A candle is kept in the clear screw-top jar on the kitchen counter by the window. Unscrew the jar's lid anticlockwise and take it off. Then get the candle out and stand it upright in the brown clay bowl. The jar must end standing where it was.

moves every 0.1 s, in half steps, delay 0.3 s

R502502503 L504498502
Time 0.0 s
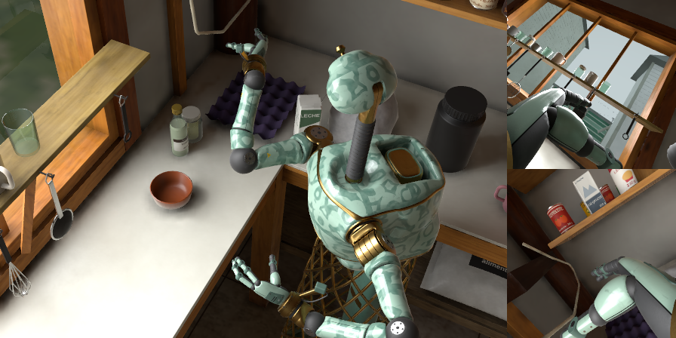C549 R500794628440517578579497561081t513490603i518589604m503590605e503819534 L509832466465488593585538537081t513510603i518411604m503411605e589826417

hold
R503504508498500507500
R501510514495502514500
R500516520493502520500
R499524526487504530500 L502500503
R499530531483506538500
R499538538482508546500
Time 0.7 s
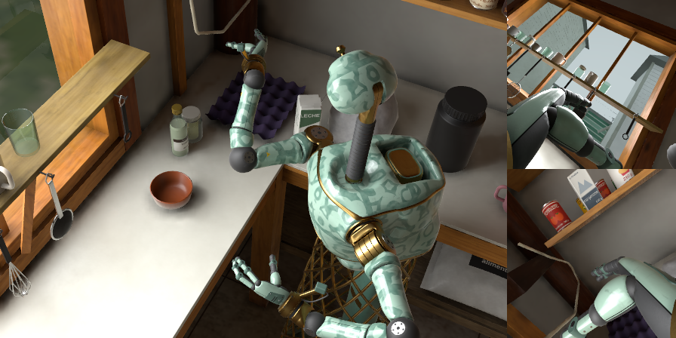C549 R500796629439515578579504561081t513490603i518589604m503590605e502819535 L510832466465488593585538537081t513510603i518411604m503411605e589826417

R501546542478510554500
R504554545474514562500
R506562548472520569500e486504541
R509574548467524575500e487504545
R510584546463530581500e491498547
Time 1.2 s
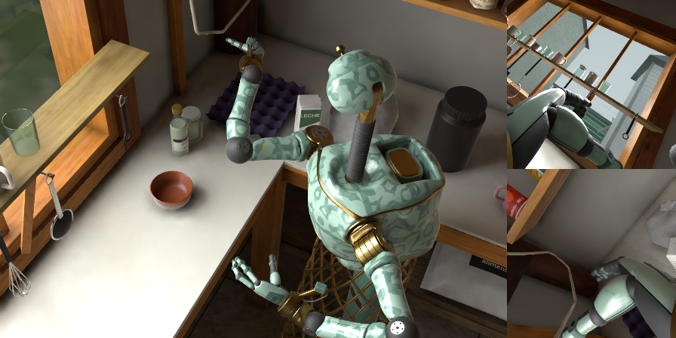C549 R499805639442503581572547550081t513490603i518589604m503590605e500817542 L509832466465488593585538537081t513510603i518411604m503411605e589826417

R511592542460538586500e494496548
R513600538456544591500e496496554
R512608529451550595500e497500555
R509612518447556596500e500498553
R504614509443562594500e504496555
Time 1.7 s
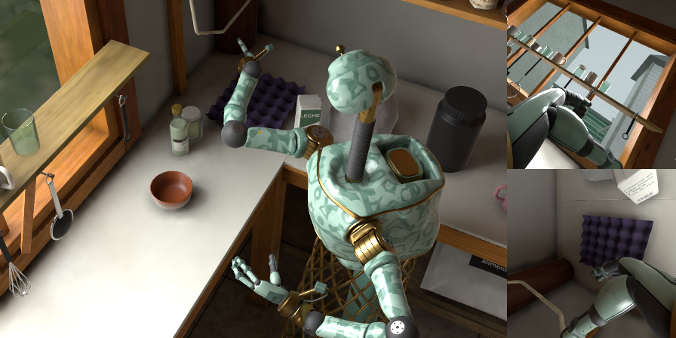C549 R502828652470498595522597509081t513490603i518589604m503590605e497816554 L509832466465488593585538537081t513510603i518411604m503411605e589826417

R499612498439568594500e507498555
R489608488436572594500e510502556
R481600479431574590500e512504556
R474586472427574588500e516504553
R465570471427574586500e518502549
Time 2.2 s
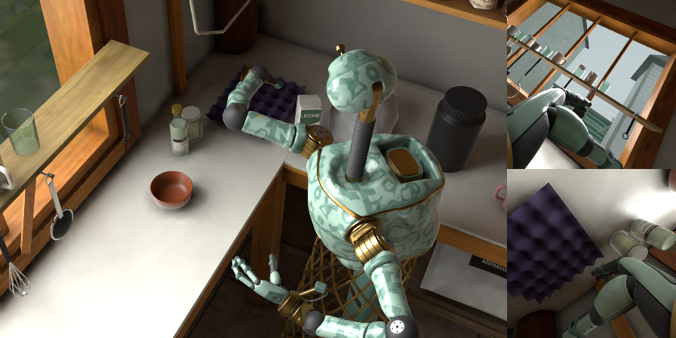C549 R503860655512543590431568476081t513490603i518589604m503590605e497816570 L509832467465488593585538537081t513510603i518411604m503411605e589826417

R463556471425572583500e519506548
R461542475424570578500e520510545
R461526479424566573500e521512544
R462512483425560570500e521508537
R467502490430554566500e521510534
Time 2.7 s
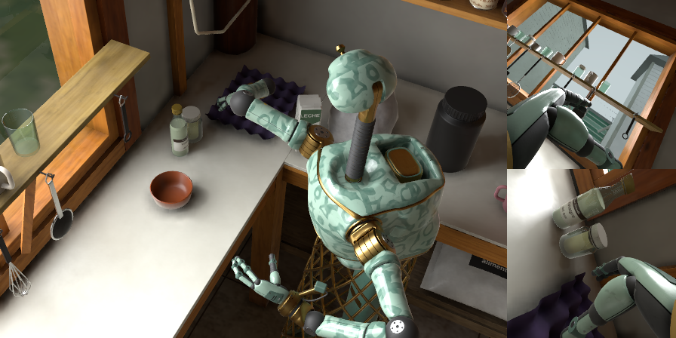C549 R493883645496595530403489522081t513490603i518589604m503590605e501817585 L509832467465488593585538537081t513510603i518411604m503411605e589826417

R472496496436548561500e520508530
R477492500440544556500e518512527
R482488503446538551500e518508524
R489486506453530544500e515510519
R493486508461524537500e511510514
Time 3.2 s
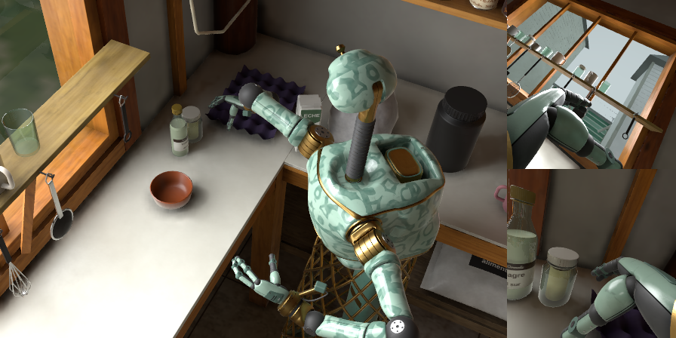C549 R481885641441579483445476580081t513490603i518589604m503590605e507820596 L509832467465488593585538537081t513510603i518411604m503411605e589826417

R498490507469520531500e510508513
R499492506477514523500e510502510
R502494503485510514500e508500507
R503496500493504508500
hold
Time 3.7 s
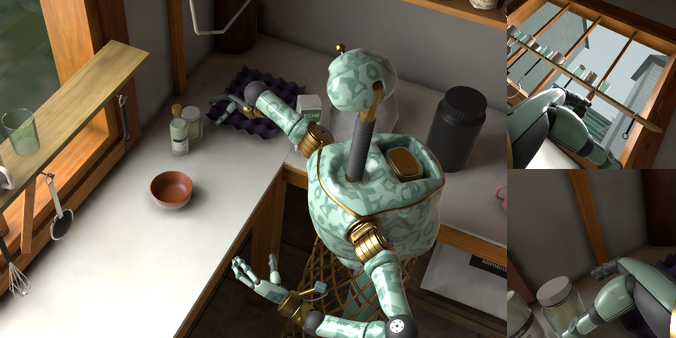C549 R477880643413543477473496596081t513490603i518589604m503590605e511822601 L509832467465488593585538537081t513510603i518411604m503411605e589826417

R502498499500500500500
hold
hold
hold
hold
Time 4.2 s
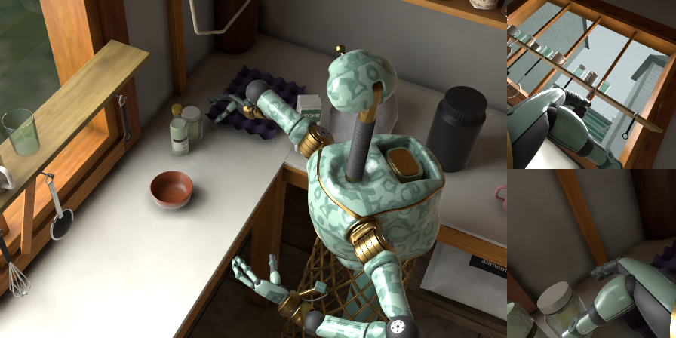C549 R477880643410537478476500597081t513490603i518589604m503590605e512822602 L509832467465488593585538537081t513510603i518411604m503411605e589826417

R506498498
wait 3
R490512497t500503501i500498501m500499500
R478526497t500513503i500492502m500495500
R466536495t500505501i500497501m500498500
R458540494t500516503i500489503m500492501
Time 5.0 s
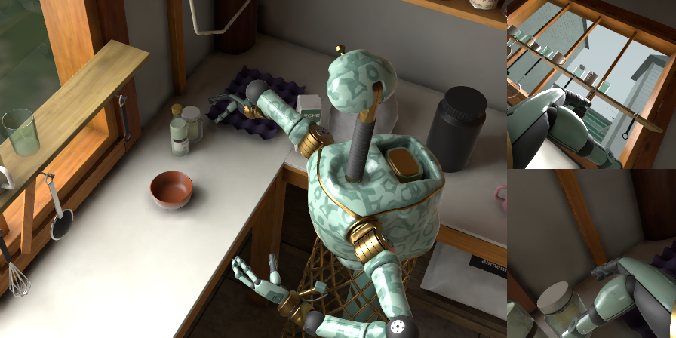C549 R477879643410538478476500597081t513490603i518589604m503590605e512822602 L509832467465488593585538537081t513510603i518411604m503411605e589826417

R453536491t500495499i500503499m500501500
R453528488m500501500e493524498
R462518489
R470512490
R480508493
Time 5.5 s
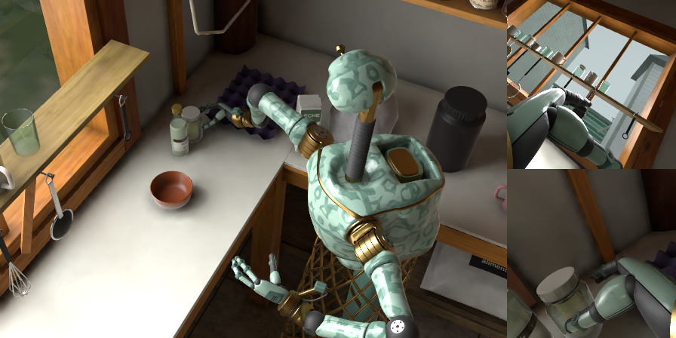C549 R467889642410537478476500597069t513501606i518581607m503584606e514828604 L509832467465488593585538537081t513510603i518411604m503411605e589826417

R486506495
Ri500504499
hold
hold
Rt500509500i500494500m500492500
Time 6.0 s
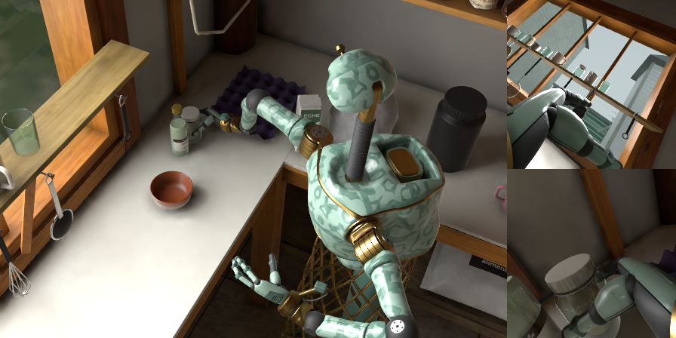C549 R458893640410537478476500597080t513493604i518584606m503587605e512832603 L509832467465488593585538537081t513510603i518411604m503411605e589826417

Rt500513500i500489500m500489500
Rt500512500i500488500m500489500
Rt500501500i500501500m500501500
Rt501516502i500493502m500497500
R503498498t502532499i499483502m500492500
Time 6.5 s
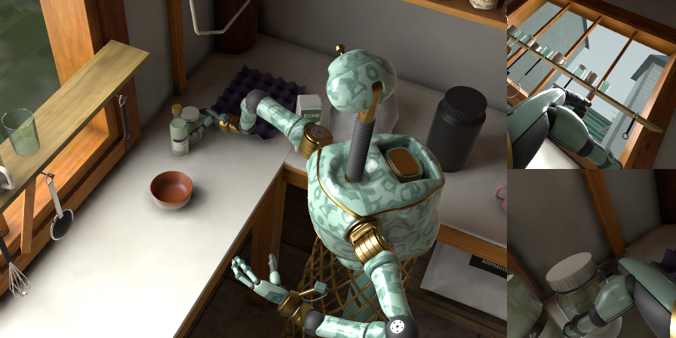C549 R458893640410538478476500597070t513499605i518581606m503581605e512832603 L509832467465488593585538537081t513510603i518411604m503411605e589826417

Rt502540495i499475500m500488499
Rt502538495i499475500m500487499
R504492499t502539493i500473498m500485498
R511480502
R516470501i500475499
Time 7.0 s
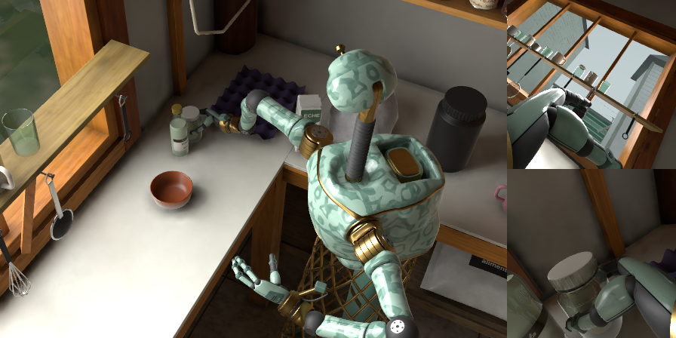C549 R458893640410537478476500597065t513502605i517579606m503580605e512832603 L509832467465488593585538537081t513510603i518411604m503411605e589826417

R517468499t504540493i499477499m501487499
R512474499
R507486500
hold
hold
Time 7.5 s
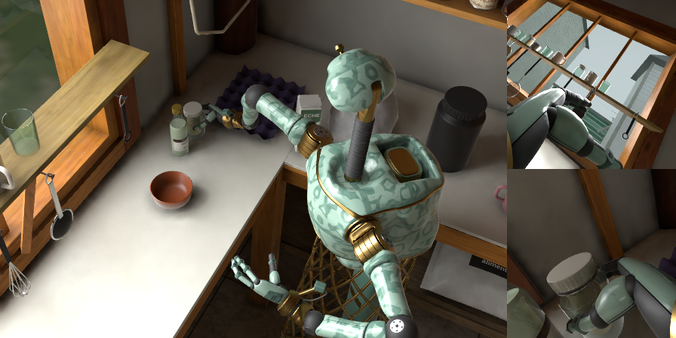C549 R461888641410538478476500597064t511502605i517577606m503579605e512827603 L509832467465488593585538537081t513510603i518411604m503411605e589826417

R519488508497500502500 L503504500495502496500t500496501i500504501m500504500
R535474516495500504500 L501510504488504494500m500505500
R548462516502496503500 L500514507482506489500t500496501i500505501m500505500
R552454506516492505500 L498520511473508485500t500495501m500501500
R538454474532490506500t506540493m500487499 L496526511469510483500t500489501i500506501m500502500
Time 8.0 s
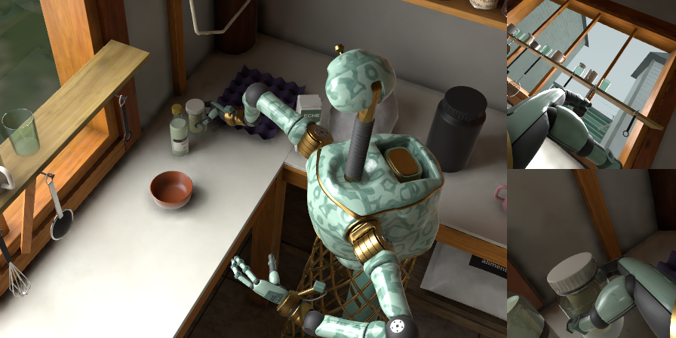C549 R463885642410537477476501597064t511502605i517577606m503579605e512825603 L509833467465492593586537535081t513509604i518413605m503412605e589826417

R521460441544486509500 L494528509465510481500t500499500i500500499m500501500
R505466414559478515500 L493528508463508478500i500499500
R497470397571470521500 L495528506461508479500
R496474390576464527500 L498528507462508483500
R494478386578458533500e522520526 L498526507462506483500
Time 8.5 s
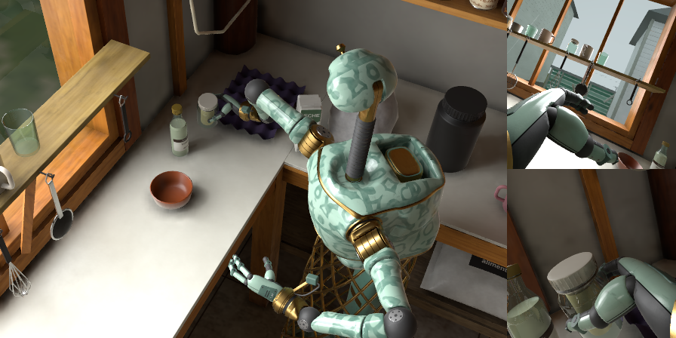C549 R472874636410537478467474591064t513502605i517578606m503579605e511821601 L507841471475523594594530518071t513501605i518419606m503416605e586819417

R492480380577456542500e554518554 L499526506462504483500
R491474379576454553500t502540493e552528548 L499526506461504485500
R490472382571456557500e543536537 L498524501460504487500
R489474383565458559500e537536525 L495522496463504491500e477472523
R488472386564464564500e500530500 L494522495461502492500e464456545
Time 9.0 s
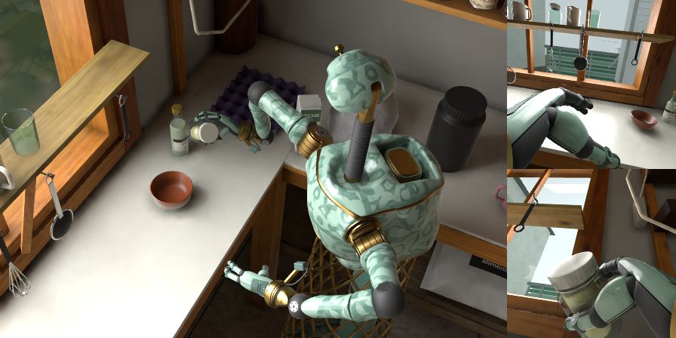C549 R470868604409526469464414535064t514502605i517578606m503578605e514825605 L505850472487558580598517504076t513504605i518416606m503416605e579803423

R488470388563470570500t500540493i500476499e459516469 L494522492460502493500
R489470393559478571500e446500458 L492522493458502494500
R493466398554488574500 L492520493458502497500
R497458404555498576500 L494516492458502501500
R501452409555510576500 L492512493458502504500
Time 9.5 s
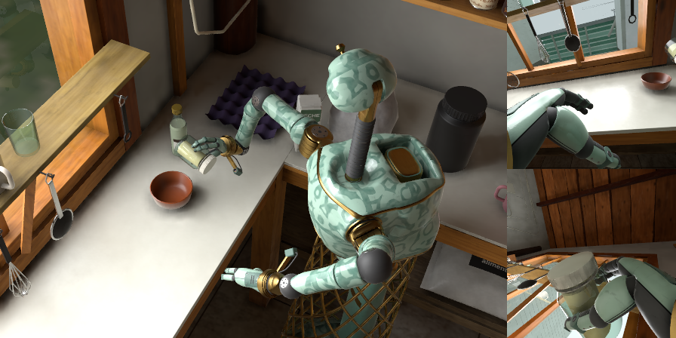C549 R466860573416498446520406473064t514502605i517578606m503578605e517833607 L503857471496585552600507496076t513504605i518416606m503416605e570789435

R503444412557518575500 L492510493458502507500
R506440415560526572500 L491512494457504510500
R507436420565532569500 L486510495460504513500
R506434422567534565500 L485506497461504517500
R507434427572534561500 L483504498463506521500
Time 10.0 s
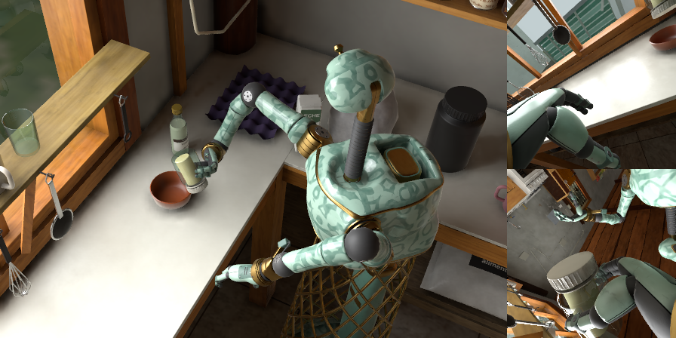C549 R465848548423471443564464432064t514502605i518578606m503579605e510823601 L500862468494599514599507491076t513504605i518416606m503416605e565784444

R508438431575534556500 L482500499465508524500
R508446441572532546500t499539493 L481498502468510524500
R510454450564526534500 L484498505471510525500
R507464457552520526500e541414399 L483498508475512527500
R505474461539514518500e539420350 L481494512477514530500
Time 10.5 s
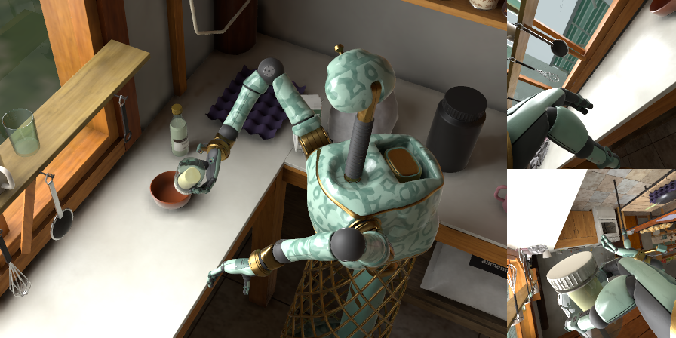C549 R466831528425464445536547420064t513502605i518578606m503579605e521797597 L493863467476595479596520481076t513504605i518416606m503416605e558786446

R501484462520508510500e525452358 L479494516480516533500
R496496468496504501500t503539494e490492427 L482494519484520535500
R495510476470500490500e453518491 L483492523487522535500
R492520486450496480500 L483492531487522535500
R491526492435494474500 L485492537491524534500
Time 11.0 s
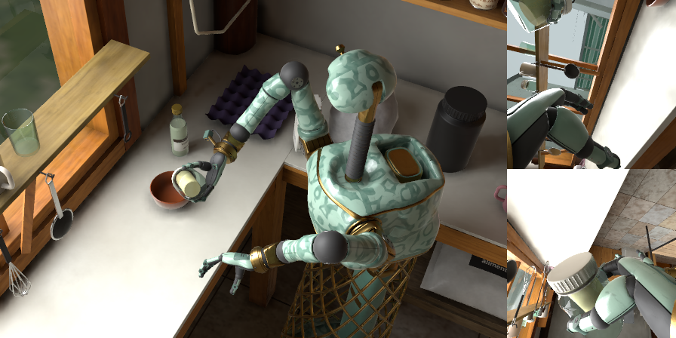C549 R466824517422470445514577438064t511502605i518578606m503579605e534776568 L487861470448577464584539462076t513504605i518416606m503416605e549791448

R491532494425492467500e399584549 L488490537495526534500
R491536494419490463500e404602545 L491492534498528534500
R490536497419490463500t504539494 L493494533501530534500
R493538498421486459500 L497494532504530532500
R493540498423484458500 L501492534507532530500
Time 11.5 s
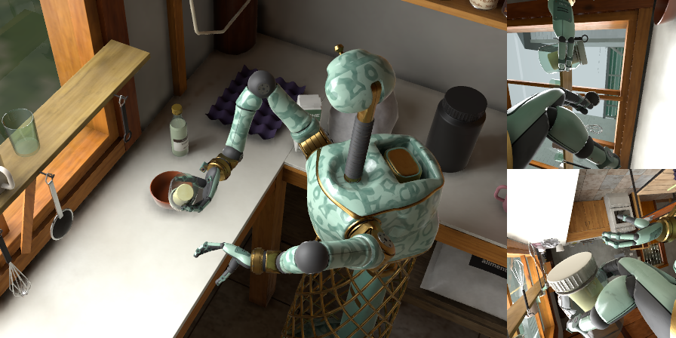C549 R463831514416463461531526409064t511502605i518578606m503579605e514789573 L481858478419553474557558442076t513504605i518416606m503416605e540800447

R492540503423482455500 L504492535508534527500
R492540506425478451500 L504494535509534526500
R492536509430476448500 L507496535511534524500
R493532510432474444500 L508496537513534523500
R494528509436470443500 L508498534514534522500
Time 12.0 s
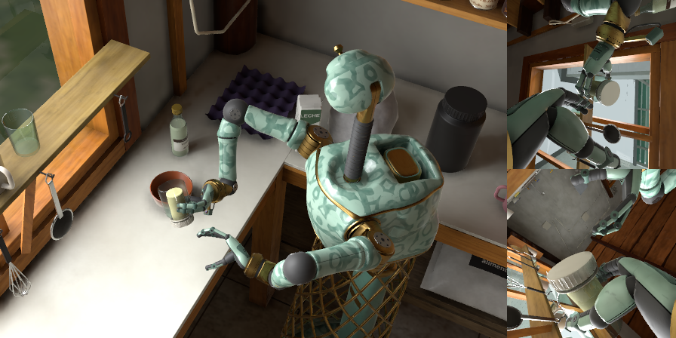C549 R459842515407477472536444425064t513502605i518578606m503579605e498817576 L479855489404528503519573434076t513504605i518416606m503416605e535810447

R494522509446466446500 L509498531513532520500
R496516508459464453500 L508498527512528516500
R498510507474460462500 L507500522510524513500
R501506504485466477500 L506500518507518510500
R504500502493482490500 L505500514505512506500
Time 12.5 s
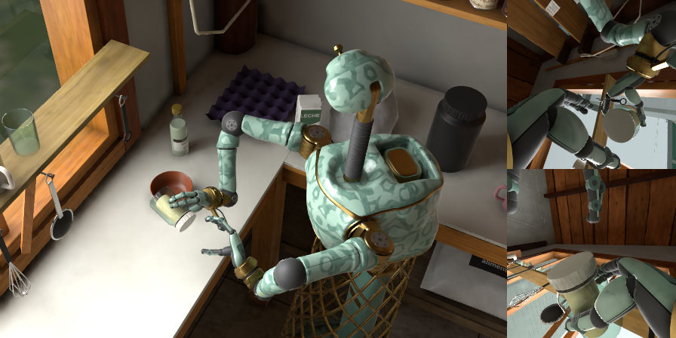C549 R456852517412505452506403478064t513501605i518578606m503579605e497830578 L479854500406505535483580443076t513504605i518416606m503416605e531820449

R504498499 L503500508504508505500
hold
hold
hold
hold
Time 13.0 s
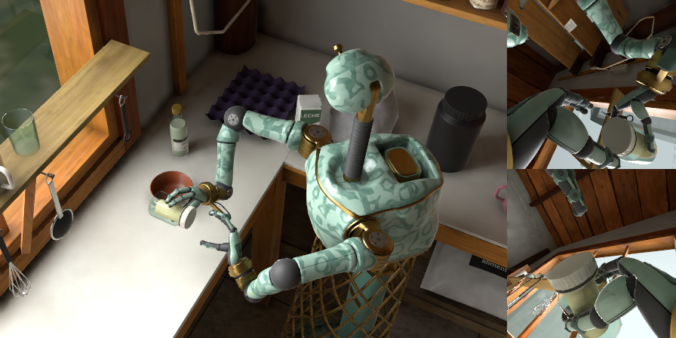C549 R455853518425512435494401489064t513501605i517578606m503579605e498829582 L480854504412496547470582450076t513504605i518416606m503416605e529826452

hold
Rt501539494m501487500
L506498498
L508498497
hold
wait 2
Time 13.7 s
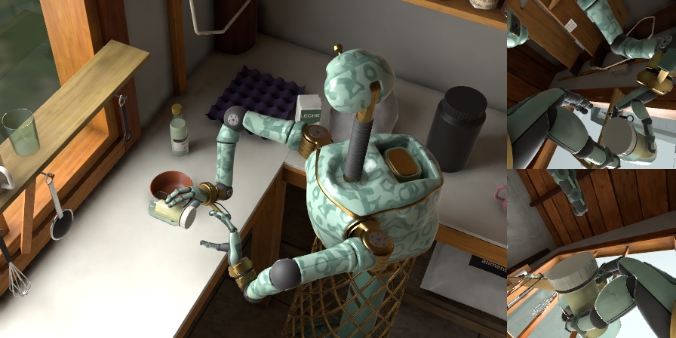C549 R455853518425512435494401489064t513501605i518577606m504579606e498829582 L480854504412497547470582450076t513504605i518416606m503416605e529825452

R503498498506502511500
R505496496514506525500
R506496495524510542500
R505496496532514556500e492510483
R505494496541516567500
R505494496547518572500
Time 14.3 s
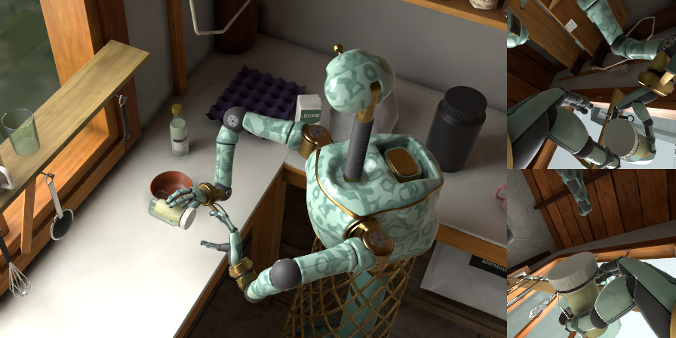C549 R455853517423508437503401484064t513501605i518577606m504579606e498829581 L480854504412497547470582450076t513504605i518416606m503416605e529825452

R505492496553518573500
R503492498556520570500
R503492498558520569500
R503490498559518568500
R503490498562518566500e510452503
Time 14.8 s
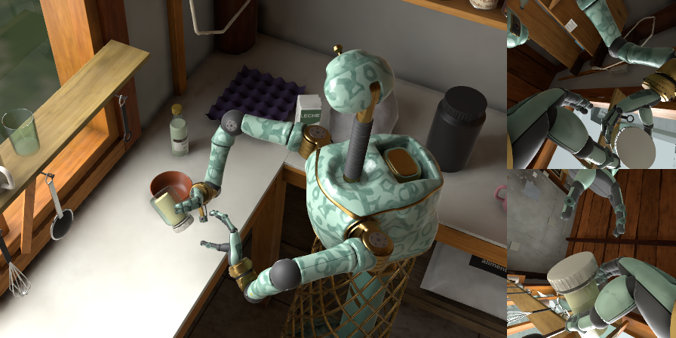C549 R455851517418479447552435445064t513501605i518577606m504579606e497828578 L480854504412497547470582450076t513504605i518416606m503416605e529825452

R503490498564520564500
R503488500567520562500
R503486500569518558500
R504486499570518555500
R506486498571518554500
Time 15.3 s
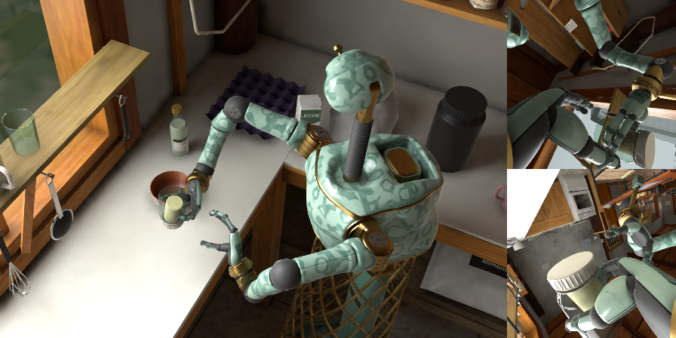C549 R455848517429460442557515419064t513502605i518578606m504579606e499814578 L480854504412497547470582450076t513504605i518416606m503416605e529825452

R504484499566516548500
R503486498559514541500
R503490498545512529500
R504492499529508518500
R504494499514504509500
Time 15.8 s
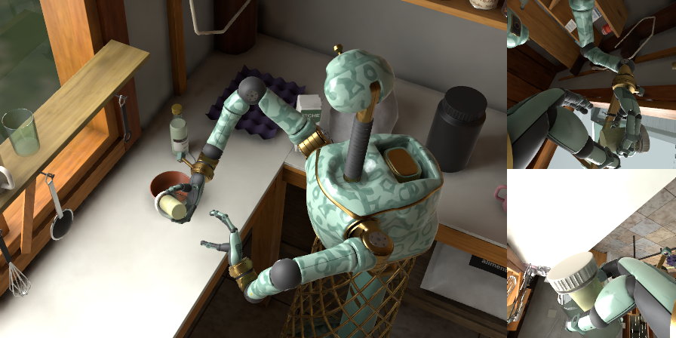C549 R456846517438469428518583448064t513502605i518578606m504579606e510793573 L480854504412496547470582450076t513504605i518416606m503416605e529825452

hold
hold
hold
hold
R505498496
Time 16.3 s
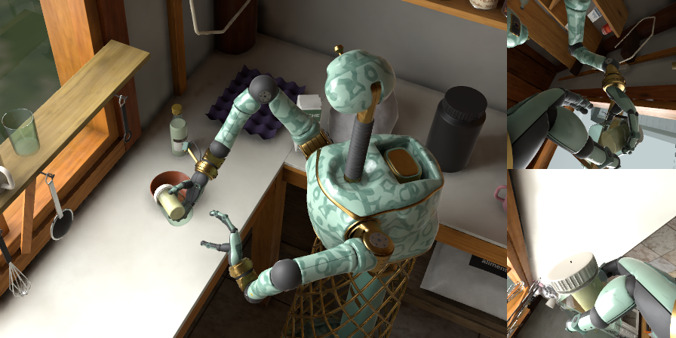C549 R456844517437477426501595470064t512502605i518578606m504579606e515786566 L480854504412497547470582450076t513504605i518416606m503416605e529825452

R506498495
R506498495
R506498495
hold
Rt503539494m499486499
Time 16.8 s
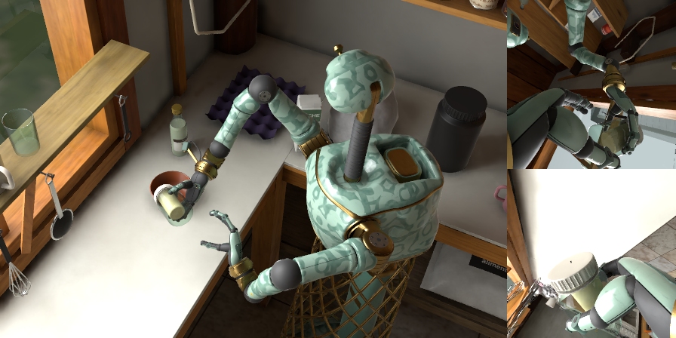C549 R456844516437477426501595469064t512502605i518578606m504579606e515786566 L480854504412497547470582450076t513504605i518416606m503416605e529825452

hold
R504500499495498496500
R503502498484496492500
R502504499468492481500
R503508500453488471500
